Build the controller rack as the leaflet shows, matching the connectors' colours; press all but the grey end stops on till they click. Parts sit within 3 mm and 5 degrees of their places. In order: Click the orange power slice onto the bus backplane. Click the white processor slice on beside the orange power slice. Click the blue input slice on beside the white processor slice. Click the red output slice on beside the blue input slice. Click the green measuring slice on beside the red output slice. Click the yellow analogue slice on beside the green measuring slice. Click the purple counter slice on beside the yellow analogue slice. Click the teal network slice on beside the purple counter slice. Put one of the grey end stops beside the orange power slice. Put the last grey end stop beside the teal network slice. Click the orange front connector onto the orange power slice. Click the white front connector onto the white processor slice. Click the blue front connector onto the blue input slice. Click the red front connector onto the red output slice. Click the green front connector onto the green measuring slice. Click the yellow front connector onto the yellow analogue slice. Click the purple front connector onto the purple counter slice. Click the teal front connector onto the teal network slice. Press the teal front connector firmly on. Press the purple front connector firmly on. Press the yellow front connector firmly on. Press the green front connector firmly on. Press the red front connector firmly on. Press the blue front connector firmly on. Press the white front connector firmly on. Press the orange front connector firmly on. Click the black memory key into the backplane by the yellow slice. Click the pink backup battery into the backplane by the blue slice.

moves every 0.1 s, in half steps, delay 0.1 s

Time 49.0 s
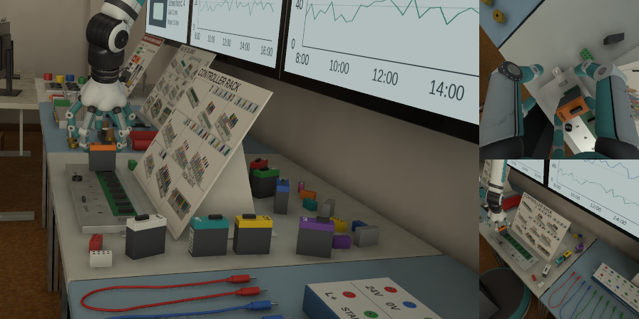C514 R427575576490595531531533411093t500447647i550483647m534544646r467544646l449484647e464421579

Rr538493490
Rm461494490r539493490
hold
Rm460494490
Rr540493489
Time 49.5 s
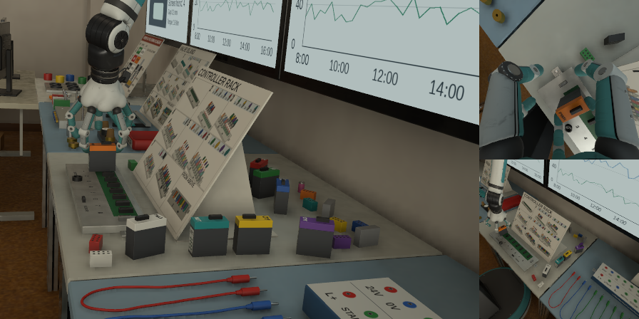C514 R427575576490595531531533411093t500447647i550483647m534543646r467543647l449484647e464422579

Rm460494489
R498504498m459494489
R498510498
R498514498r541493489
R500518498
R500520498m458495490
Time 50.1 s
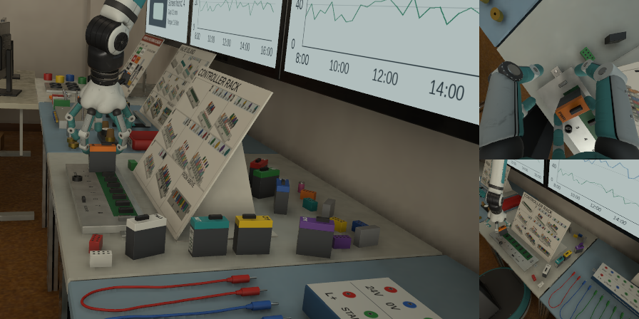C514 R426576576490595531531532410090t500447647i550483647m535541646r468541646l449484647e464423580

R498518500m459496491r539497490
R498516502m459497492r538499491
R500512504r538501492
R500500504m459499493r537502493
